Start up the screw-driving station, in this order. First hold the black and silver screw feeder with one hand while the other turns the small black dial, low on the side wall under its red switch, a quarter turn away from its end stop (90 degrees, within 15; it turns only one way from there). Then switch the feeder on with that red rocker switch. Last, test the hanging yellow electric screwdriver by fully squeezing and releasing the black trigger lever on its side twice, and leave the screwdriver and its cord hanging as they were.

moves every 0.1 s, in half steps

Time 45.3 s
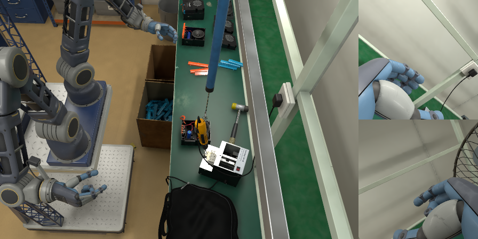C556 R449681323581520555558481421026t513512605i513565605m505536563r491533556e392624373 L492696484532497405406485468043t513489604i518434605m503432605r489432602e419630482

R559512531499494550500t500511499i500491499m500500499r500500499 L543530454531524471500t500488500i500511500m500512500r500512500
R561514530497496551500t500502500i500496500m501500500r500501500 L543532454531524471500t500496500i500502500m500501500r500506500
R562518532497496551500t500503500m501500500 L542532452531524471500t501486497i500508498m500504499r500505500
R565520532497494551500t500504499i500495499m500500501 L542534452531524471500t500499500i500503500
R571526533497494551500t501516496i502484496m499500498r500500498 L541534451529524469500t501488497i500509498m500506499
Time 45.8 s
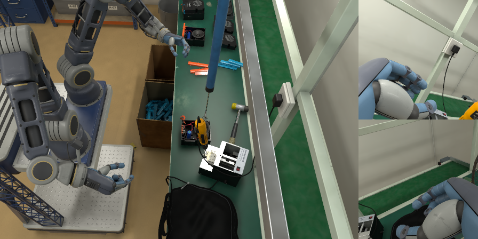C556 R466687332560556558565509424017t513518604i513558605m506536562r491534556e396623390 L504706471512520403402518492021t513476604i518444605m503441605r490442602e433638488

R576534534496496550500t500505499i500496499m499500500r500499500 L541534451529524469500t499504501i500498501m500502500
R579542532495494548500t500497501i499506501 L541534451529522469500t500494499i500503500m500502500
R581548530494492546500m500500501r500500501 L540534449528522467500t499506502i500496501m500500501
R581554528495492541500 L540534446528522467500t500504501
R580560526496492532500 L539534448528522467500
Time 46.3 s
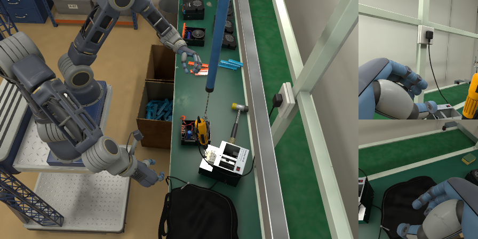C556 R487701341527577557561532428018t513518604i513560605m505536562r491534555e399623382 L515717457501544410413545521022t513477604i518443605m503442605r490442602e446646487

R578566523499490526500e541520392 L539536448527522466500
R576570519498488521500e556530396 L540538449527520466500
R572572515500488517500 L539536448527520466500
R571576513502488513500 L539536448527520466500
R568578513501488509500 L539538448527520466500
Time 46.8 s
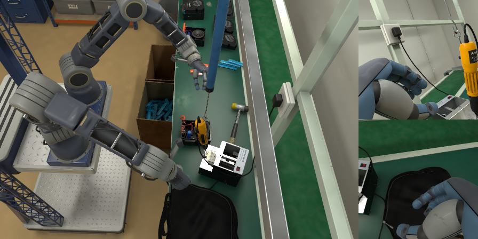C556 R508721346507580560563543435018t513518604i513561605m505536562r491534555e416632356 L527728443502566424438560550023t513479604i518443605m503442605r490442602e457654483

R568578513502486506500 L537538446524522465500
R567578511504486505500 L537538446524522465500
R564580510504488502500 L537540446526520464500
R561580510504488499500 L537540446526518464500
R563580509506488498500 L536540447526520464500
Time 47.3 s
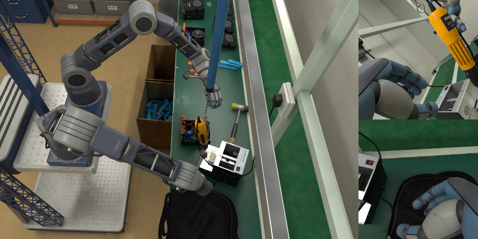C556 R526743349497578563569547445018t513518604i513561605m505536562r491534555e438649344 L538740429513580441470560575023t513479604i518443605m503442605r490442602e467663475

R563582509508488497500 L536542447525520462500
R561582510508488497500 L536542444525518462500
R560582511506488495500 L535540445525518462500
R561582513506488495500 L536540447525520462500
R558582512508488494500 L534544448525520462500
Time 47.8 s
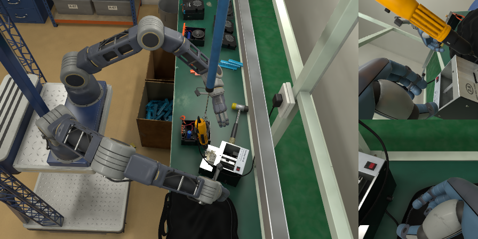C556 R543766352491573568576549458018t513518604i513561605m505536562r491534555e456674337 L550752415532584457505544590023t513479604i518443605m503442605r490442602e475672465

R557580514507490493500 L533544447522518462500
R551574510505492494500 L531540451520518463500
R544564510506492495500 L529536455520516466500
R536550509505494496500 L523530464519512472500
R526538506502496496500 L517522473514510478500
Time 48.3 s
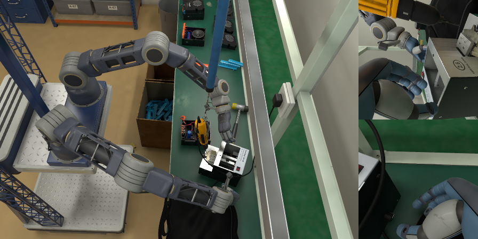C556 R556784355488570571581548467018t513518604i513561605m505536562r491534555e467700338 L559762403552579466529521593023t513479604i518443605m503442605r490442602e479682455

R516524506 L510512483508506487500
hold
R500498503502500499500
L498496501499500498500
R497498500 L498498501
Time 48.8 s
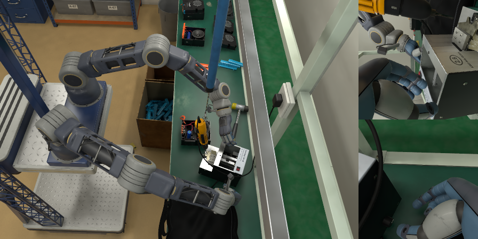C556 R557787356489569571582547467018t513518604i513561605m505536562r491534555e468706339 L560764401554577467532518593023t513479604i518443605m503442605r490442602e480683453

L498498501500500500500
hold
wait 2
R498496501
R497494502 L497496502
hold
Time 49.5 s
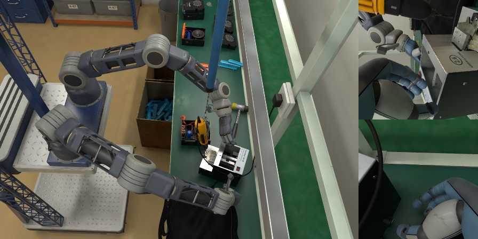C556 R557786356489569571582547467018t513518604i513561605m505536562r491534555e468705339 L560764402554577467532518593023t513479604i518443605m503442605r490442602e480683453

L496496501
hold
hold
R498510514500498503500 L503510500e506516488
R496524525501498504500 L508522497e509528489
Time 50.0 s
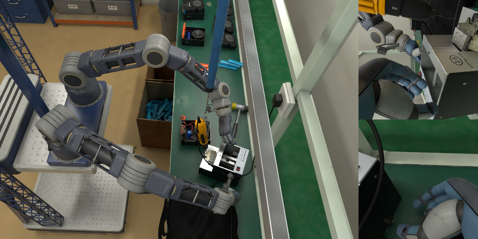C556 R557787357488569571582548468018t513518604i513561605m505536562r491534555e469706340 L560764402554577467532518593023t513479604i518443605m503442605r490442602e480684453

R495530531502500506500 L508528494
R494528529501500504500 L508524494
R495524528500498503500 L506520495
R495520524 L506516498
R496516518 L506514498
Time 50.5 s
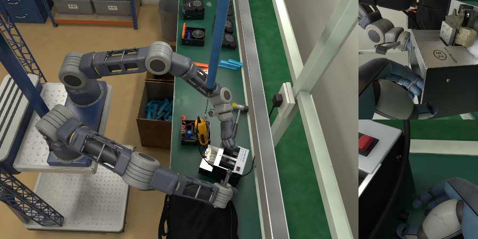C556 R556795364484568571580551469018t513518604i513561605m505536562r491534555e471709343 L562771400554577467532518593023t513479604i518443605m503442605r490442602e482691451

R494512516 L505512496
R495506511 L503506498500500500500
hold
hold
hold
Rt500505500i500496500 Lt500495500i500505500m500505500r500505500
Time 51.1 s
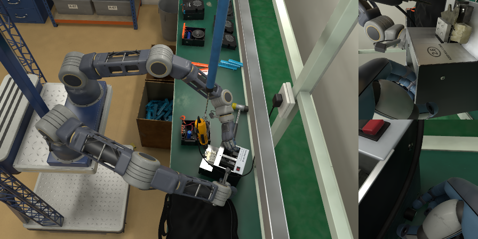C556 R555797366484568571580551469018t513518604i513561605m505536562r491534555e471710344 L564773400554577467532518593023t513479604i518443605m503443605r490442602e483694451

L498498501
Rt500505500 Lt500495500i500505500m500506500r500506500
Rt500504500i500496500 Lt500496500i500505500m500506500r500506500
Rt500504500i500496500 Lt500496500i500505500m500506500r500506500
Rt500504500i500496500 Lt500496500i500505500m500506500r500506500
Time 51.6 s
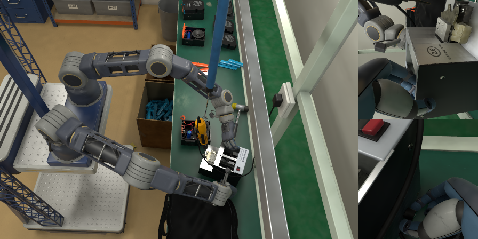C556 R555797366485568571580551469007t513526604i513554605m505536562r491534555e471710344 L564773400554577467532518593006t513471605i518452606m503452606r489451603e483694451

Rt499504500i500496500 Lt500496500i500506500m500506500
Rt499504500i500496500 Lt500496500i500506500m500501499r500500499
Rt499499500i500496500 Lt500495500i500505500m500500499
Rt501506498i501494498 Lt500499500m500503499r500502499
Rt502519493i503483493m500500498r500500498 Lt501489495i499508496m500507497
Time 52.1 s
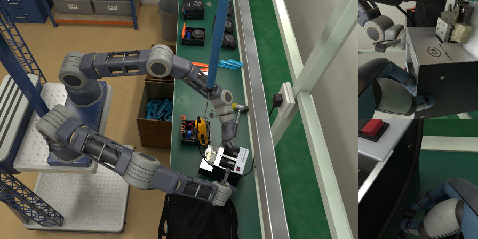C556 R555797366485568571580551469004t513527604i513552605m505536562r491534555e471710344 L563773400554577467532518593001t513468605i518456606m503453606r489452602e483694451

Rt504529486i505474486m500500497 Lt502478489i498515493m501511495r501504499
Rt504530485i506472485r500500497 Lt504470483i498518490m501512494r501505498
Rt504530485m500500497
R499494498499502496500t503526488i505475488r500500498
R499494498498502487500t503527487i505474487m500500497r500500498e486492481
